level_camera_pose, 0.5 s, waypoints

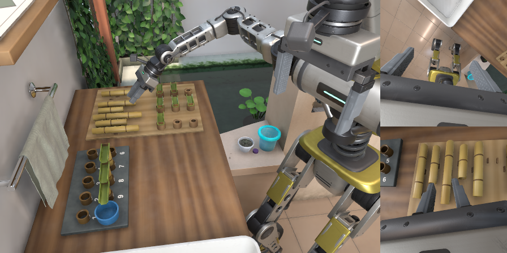R -234 649 965, -64 72 -24, -35 0 94, 33. L 177 268 375, 0 100 0, -53 0 85, 110. Base. Camera 748, -1 64 77, 100 2 0
R441662491436572476465500594033 L544567344500600500447500585110 B500500500

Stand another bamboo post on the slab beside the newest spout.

R434673500424565493490499599033
